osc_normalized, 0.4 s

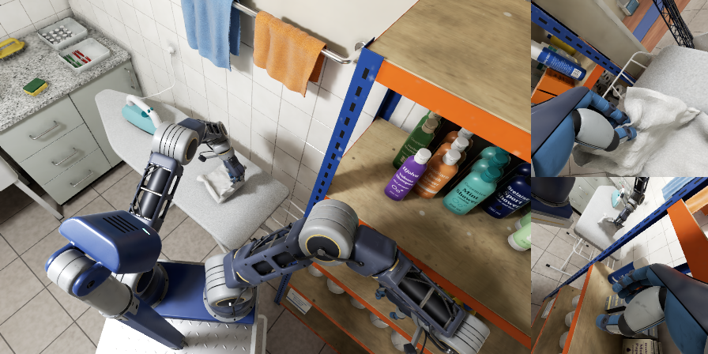R 167 -547 1249, 0 0 -100, 86 51 0, 37, tips 12 14 105, 18 64 105, 3 65 105, -11 64 102. L 657 -91 1000, 0 0 -100, 63 78 0, 0, tips 13 -29 104, 17 -40 105, 4 -38 105, -11 -38 102. Camera -32 -202 2106, 54 -1 -84, 7 -100 6

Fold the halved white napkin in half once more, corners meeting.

[0.000, 0.000, 0.000, 0.000, 0.000, 0.000, 0.07, 0.000, 0.000, 0.000, 0.000, 0.000, 0.000, 0.000, 0.000, 0.000, 0.000, 0.000, 0.000, 0.179, 0.182, -0.175, 0.002, 0.005, -0.042, 1.00, 0.000, 0.000, 0.000, 0.000, 0.000, 0.000, 0.000, 0.000, 0.000, 0.000, 0.000, 0.000]
